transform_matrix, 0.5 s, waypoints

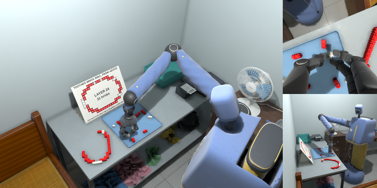R 656 26 835, 0 0 -100, 61 79 0, 8, tips 0 -16 177, 15 18 179, -15 10 178. Base. Camera -61 921 2320, 41 -59 -69, -80 -60 3
matrix: -0.794 0.608 -0.003 0.656 0.608 0.794 0.001 0.026 0.003 -0.001 -1.000 0.835; gripper: 0.008; thumb: 0.000 -0.016 0.177; index: 0.015 0.018 0.179; middle: -0.015 0.010 0.178
base: 0.000 0.000 0.000

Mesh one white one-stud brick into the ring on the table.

matrix: -0.581 0.814 -0.003 0.754 0.814 0.581 0.027 0.175 0.023 0.013 -1.000 0.834; gripper: 0.000; thumb: 0.000 -0.014 0.176; index: 0.015 0.013 0.177; middle: -0.015 0.010 0.177
